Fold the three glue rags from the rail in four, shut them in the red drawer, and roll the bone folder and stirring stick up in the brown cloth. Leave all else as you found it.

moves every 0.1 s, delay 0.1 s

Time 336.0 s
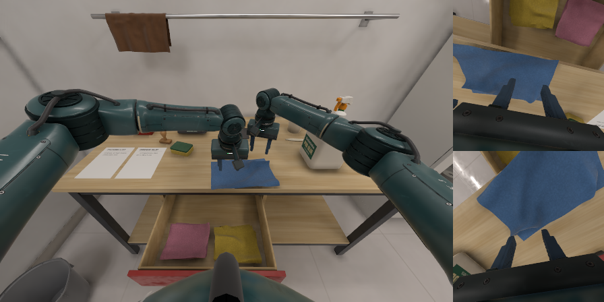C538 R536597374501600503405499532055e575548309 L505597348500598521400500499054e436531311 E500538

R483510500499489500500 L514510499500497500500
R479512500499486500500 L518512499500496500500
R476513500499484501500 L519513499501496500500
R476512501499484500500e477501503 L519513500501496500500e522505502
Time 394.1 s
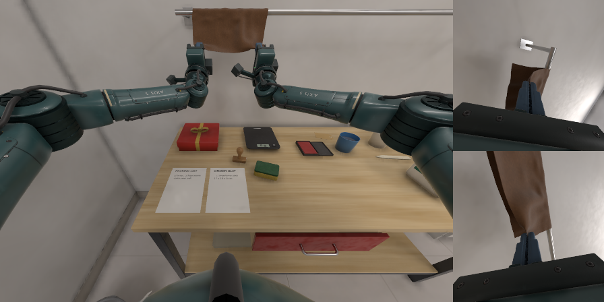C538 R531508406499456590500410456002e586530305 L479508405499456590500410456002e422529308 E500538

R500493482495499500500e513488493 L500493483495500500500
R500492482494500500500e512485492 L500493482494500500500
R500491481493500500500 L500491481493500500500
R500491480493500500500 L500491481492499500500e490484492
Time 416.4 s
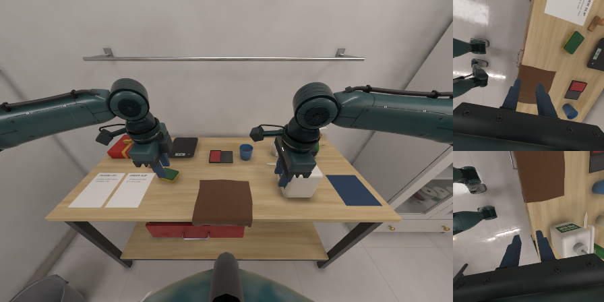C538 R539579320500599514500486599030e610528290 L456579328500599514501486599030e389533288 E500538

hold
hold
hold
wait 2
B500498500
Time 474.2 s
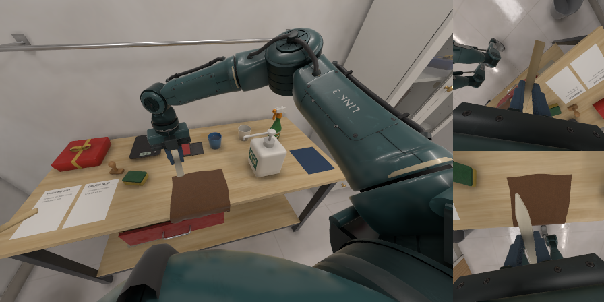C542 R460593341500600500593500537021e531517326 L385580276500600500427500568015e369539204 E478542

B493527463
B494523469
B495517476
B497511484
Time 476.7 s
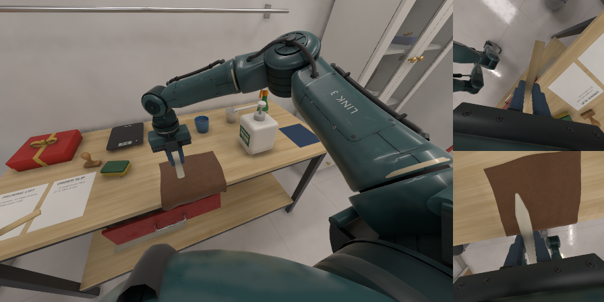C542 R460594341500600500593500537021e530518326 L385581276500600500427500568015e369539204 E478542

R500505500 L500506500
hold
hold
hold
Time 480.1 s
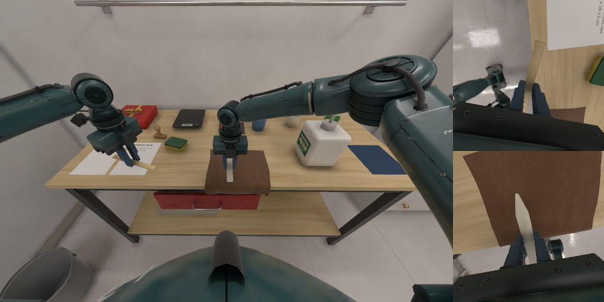C542 R505608347500600500600500499021e564524310 L431586333500600500540500592015e380540279 E500542

R500508500500501500500 L512505509500518500500
R500507500 L512505509500517499500
R500507499 L512505509500517499500
R500507500 L511505509500517500500
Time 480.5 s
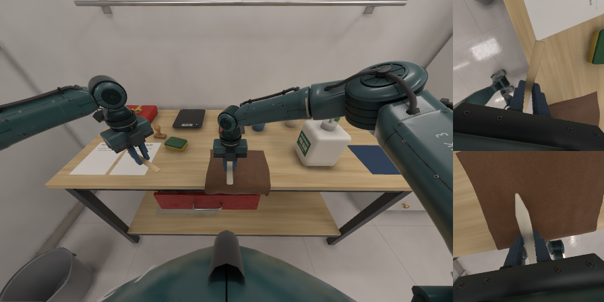C542 R506611347500600500600500498021e563526310 L436588336500600500562500578015e383541284 E500542

R500507500 L511505509500517500500
R500506500 L511506509500517500500
R500506500 L510506509500517500500
R500506500 L510506508501518500500
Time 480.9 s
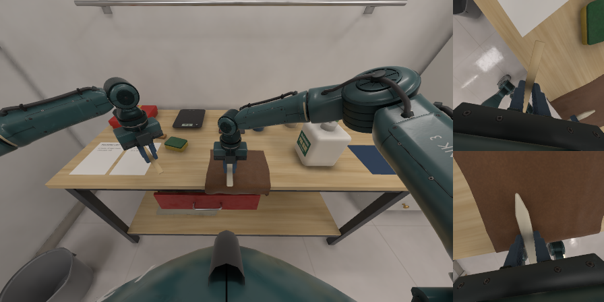C542 R506614347500600500600500498021e563528311 L441590340500600500580500560015e387542288 E500542

R500506500 L510506508501518500500
R500506500 L510506508500517500500
R500506500 L510506508500517500500
R500505500 L509507507500517500500
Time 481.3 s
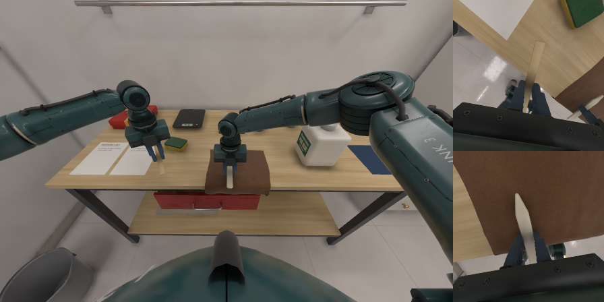C542 R506616347500600500600500498021e563529311 L445593344500600500592500538015e391543292 E500542

R500504500 L509507507500517500500
R500504500 L509507507500517500500e508500507
R500505500 L509507507500517500500e508498507
R500504500 L508506506500517499500
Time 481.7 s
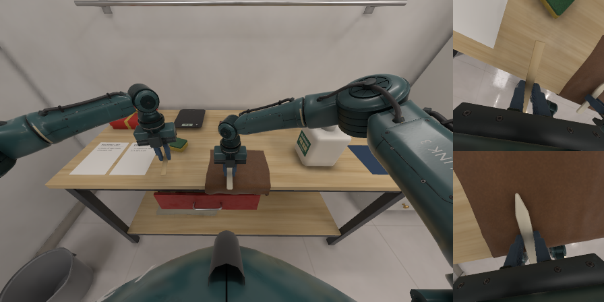C542 R506618347500600500600500498021e562531311 L449596346500600500599500514015e395543295 E500542

R500503500 L506505505500514499500
R500502500 L504504504500510500500
L502503502500505500500
L501501500500502500500
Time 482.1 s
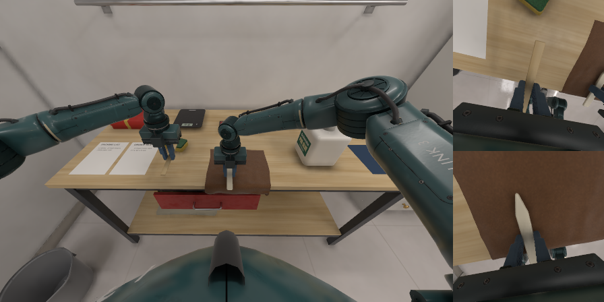C542 R506619347500600500600500498021e562531311 L451597348500600500600500498015e396544296 E500542

L500500500
hold
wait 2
R500501500
hold
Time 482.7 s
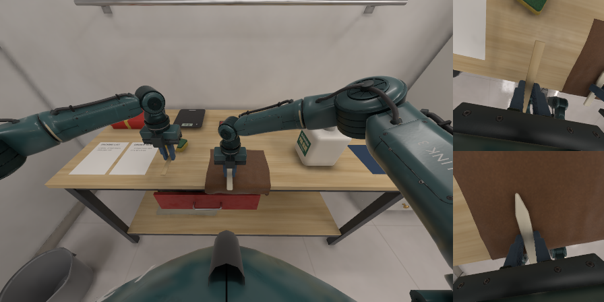C542 R506619347500600500600500498021e562531311 L451597348500600500600500498015e396544296 E500542

R500502500e498498500
R500502500
R500502500
R500503500
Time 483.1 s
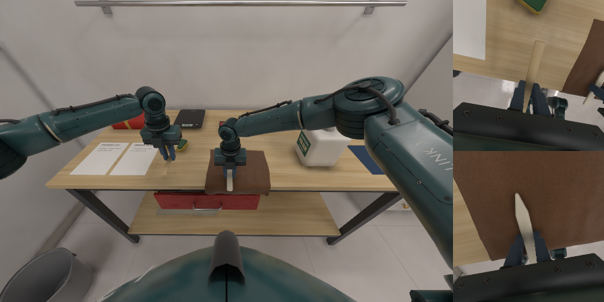C542 R506620347500600500600500498021e562531311 L451598348500600500600500498015e396544296 E500542

R500502500
R499502500
R499502500
R500502500
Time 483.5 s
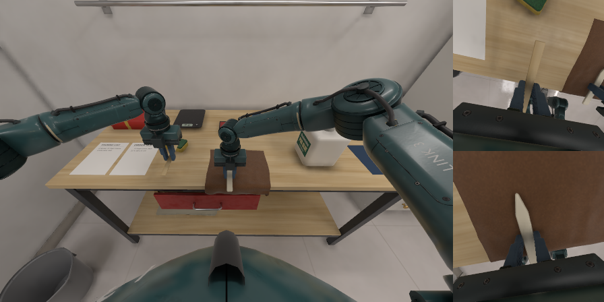C542 R505621347500600500600500498021e561532311 L451598348500600500600500498015e396544296 E500542

R501502500
hold
R500500500
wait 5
R500500500500500500510
R500500500500500500509
hold
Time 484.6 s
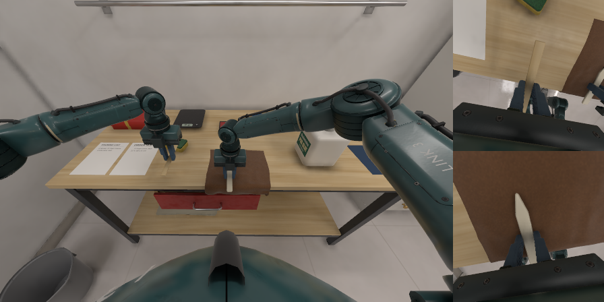C542 R505621347500600500600500498027e561532311 L451598348500600500600500498015e396544296 E500542

hold
hold
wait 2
R501499500
R501497500
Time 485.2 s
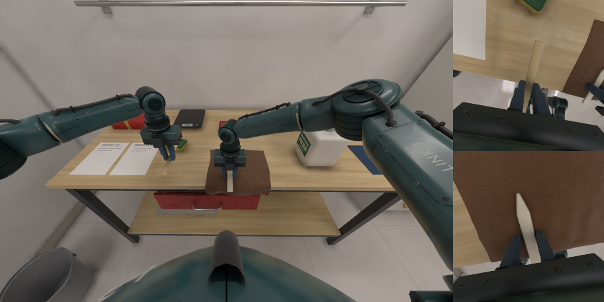C542 R505621347500600500600500498030e562532311 L451598348500600500600500498015e396544296 E500542

R501488500501499500500
R501478500
R504474500500500500500 L501500500
R508476499 L503501500
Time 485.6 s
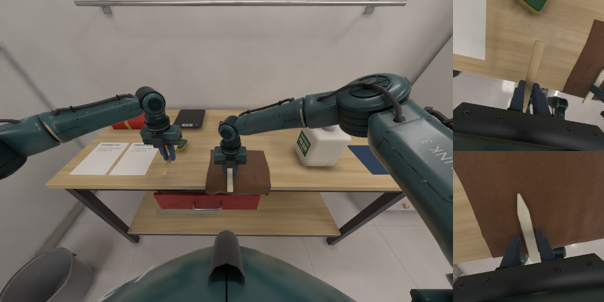C542 R506615347500600501600500499030e564528311 L451598348500600500600500498015e396544296 E500542

R518480497 L511502501
R531482494e529481492 L520504501
R544485491 L529506502
R551486488 L536507502
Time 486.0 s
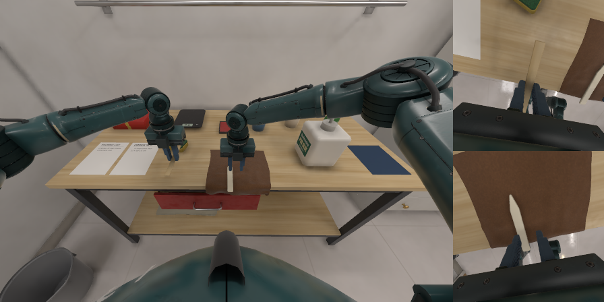C542 R516607345500600500600500498030e576521307 L456599348500600500600500498015e401545300 E500542

R551490488 L541508502
R547493489e539490481 L542508502
R539496490 L543508502
R531498492 L544506501
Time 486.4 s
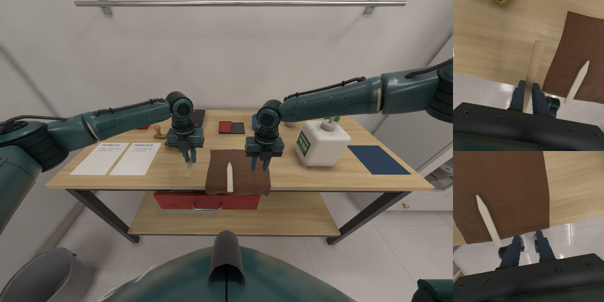C542 R536603340499600500600501498030e593517300 L473602349500600500600500498015e414548306 E500542

R525500494e524508489 L546505501e537500513
R522500495500500499500e522510490 L548505501
R517500496 L545506501
R511500497 L538508500
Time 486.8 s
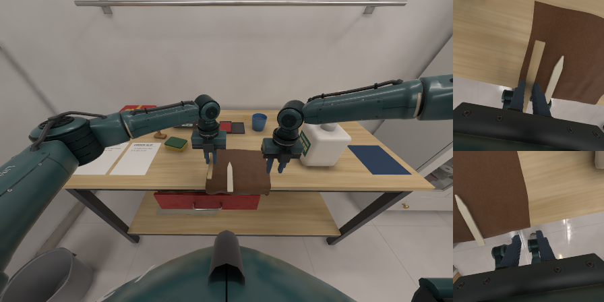C542 R546603337500600500600500498030e602519295 L493604350500600499600500498015e431548311 E500542

R505500498 L529513500
R502500499 L522518500
L515519500
L508516500
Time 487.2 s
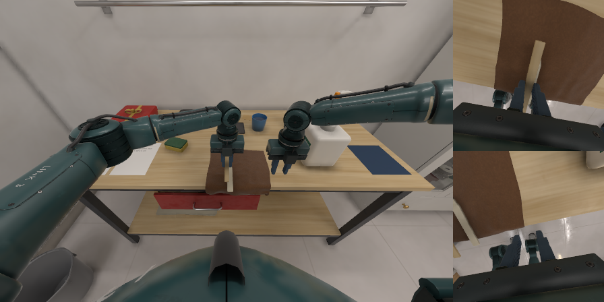C542 R548603336500600500600500498030e603519294 L504611350500600499600500498015e440552312 E500542

L503510500
hold
hold
L500505499
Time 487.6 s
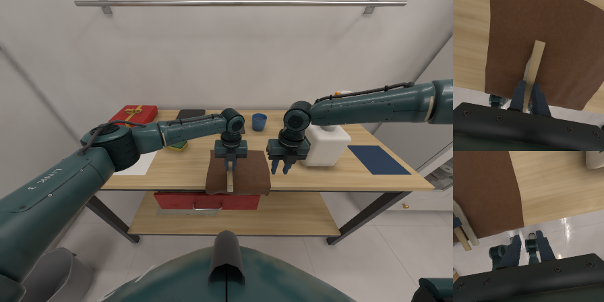C542 R548603336500600500600500498030e603519294 L506614350500600500600500498015e441553311 E500542

L500509498
L500511497
L500510497501500500500
L500507498
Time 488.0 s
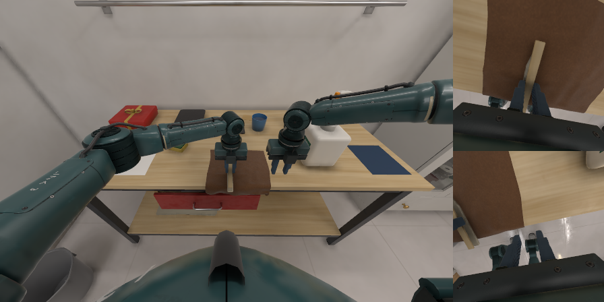C542 R548603336500600500600500498030e603519294 L506617349500600500600500498015e441555311 E500542

hold
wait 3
L500501500
hold
L500502500
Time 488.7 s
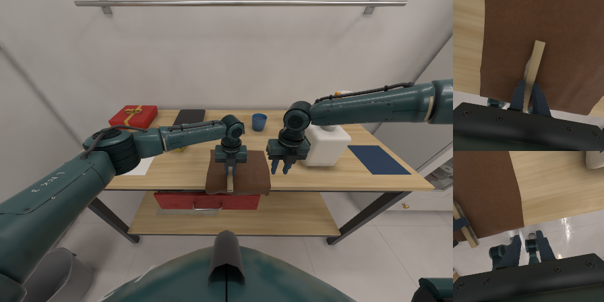C542 R548603336500600500600500498030e603519294 L506619349500600501600500498015e441556311 E500542

L500502500
L500503500499500501500
L500503500
hold
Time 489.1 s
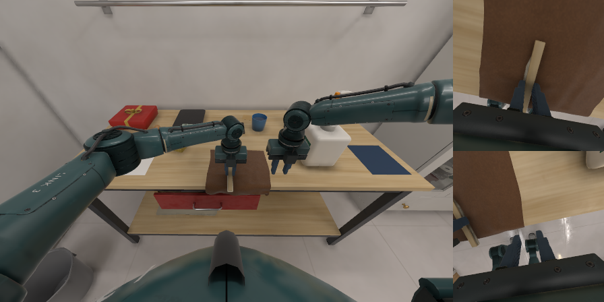C542 R548603336500600500600500498030e603519294 L506620349499600500600501498015e442556311 E500542

L500500500
hold
hold
hold
hold
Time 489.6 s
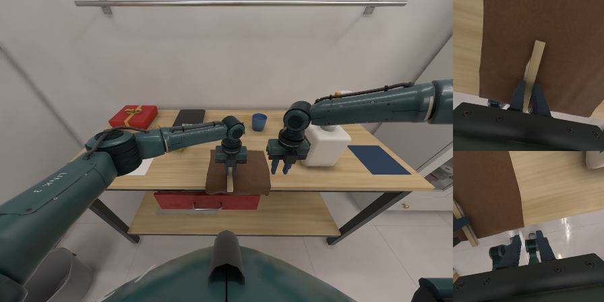C542 R548603336500600500600500498030e603519294 L506620349499600500600501498015e442556311 E500542

hold
R500500500500500500496 L500500500500500500511
hold
hold
hold
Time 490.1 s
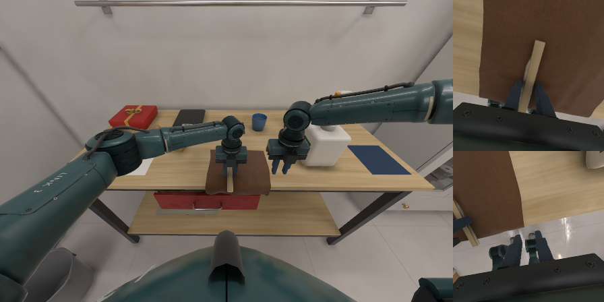C542 R548603336500600500600500498026e603519294 L506620349499600500600501498026e442556311 E500542

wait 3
L500498500500500499500
L500493500
L500482501
R499500500501500500500 L499475504501501500500
R495500499504500500500 L496477512504501500500
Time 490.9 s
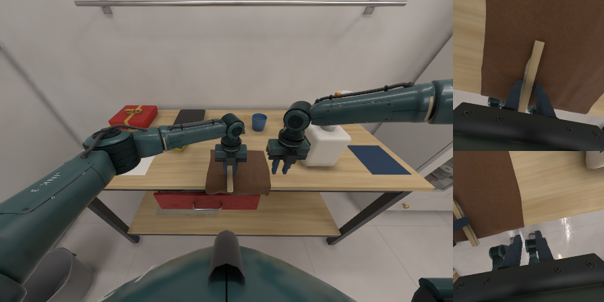C542 R548603336500600500600500498026e603519294 L506615349500600500600500498026e441553311 E500542

R488500498507500500500 L491485521508500500500
R477501495510500500500 L483490536511500500500
R466501493511500500500 L477493547512500500500
R459502494512500500500e472491514 L475495549513500499500
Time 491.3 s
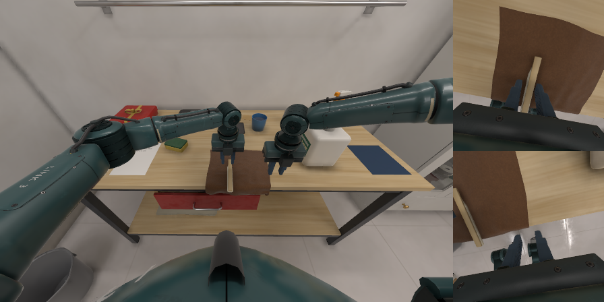C542 R541603335500599511600500498026e599517296 L501609360500599512600500497026e438550312 E500542

R457502496511500501500e466493516 L478497543512500499500
R456503500510500501500e464495516 L484499530509500500500
R455503504508500501500 L490501519506500500500
R454504508507500500500 L492504514505500500500
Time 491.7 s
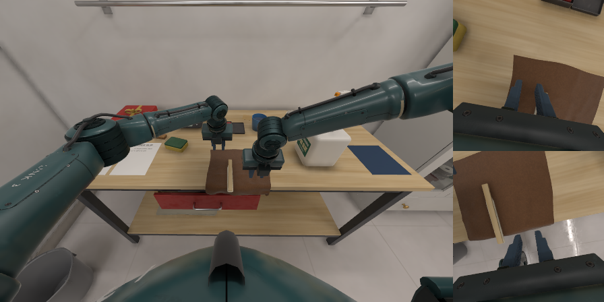C542 R523604334500596527600500498026e584515303 L493607376501597526600500498026e436550311 E500542

R452504509506500500500 L492506512504500500500
R452506510506500500500e453507512 L494507509503500500500
R455506510506500500500e455506508 L496507507503500500500
R461508507506500500500e461507505 L498508505503500500500
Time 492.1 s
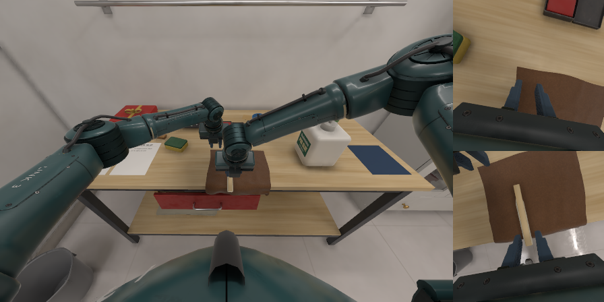C542 R503606338501594535600500498026e564518308 L490610380501595531600500498026e435551311 E500542

R467510505505500501500 L498508503503500500500
R474514502503500501500 L499509501
R480517501 L500510500
R487517500 L501509500
